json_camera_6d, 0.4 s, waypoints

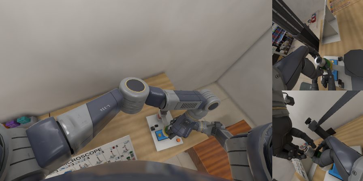R 202 203 656, -89 43 -16, -45 -79 41, 10, tips 16 28 124, 16 63 125, 7 43 70, -10 41 62, -21 39 57. L 191 196 622, 0 43 90, 64 -69 33, 44, tips 15 -17 124, 24 -76 125, 7 -76 125, -10 -42 58, -22 -41 53. Base. Head 0 60. Camera 853, 0 -49 -87
{"right": {"position": [0.202, 0.203, 0.656], "rotation": [-0.048, -0.438, -0.898, -0.453, -0.791, 0.411], "gripper": 0.010, "thumb": [0.016, 0.028, 0.124], "index": [0.016, 0.063, 0.125], "middle": [0.007, 0.043, 0.070], "ring": [-0.010, 0.041, 0.062], "little": [-0.021, 0.039, 0.057]}, "left": {"position": [0.191, 0.196, 0.622], "rotation": [-0.765, -0.581, 0.278, 0.644, -0.690, 0.330], "gripper": 0.044, "thumb": [0.015, -0.017, 0.124], "index": [0.024, -0.076, 0.125], "middle": [0.007, -0.076, 0.125], "ring": [-0.010, -0.042, 0.058], "little": [-0.022, -0.041, 0.053]}, "base": [0.000, 0.000, 0.000], "head": [0.000, 1.052]}

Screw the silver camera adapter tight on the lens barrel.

{"right": {"position": [0.199, 0.206, 0.657], "rotation": [-0.052, -0.440, -0.897, -0.456, -0.789, 0.413], "gripper": 0.000, "thumb": [0.015, 0.034, 0.123], "index": [0.016, 0.060, 0.124], "middle": [0.007, 0.043, 0.070], "ring": [-0.010, 0.041, 0.061], "little": [-0.021, 0.039, 0.057]}, "left": {"position": [0.191, 0.196, 0.622], "rotation": [-0.826, -0.508, 0.246, 0.564, -0.745, 0.356], "gripper": 0.049, "thumb": [0.015, -0.015, 0.124], "index": [0.023, -0.079, 0.125], "middle": [0.007, -0.079, 0.125], "ring": [-0.010, -0.041, 0.064], "little": [-0.021, -0.040, 0.057]}, "base": [0.000, 0.000, 0.000], "head": [0.002, 1.051]}
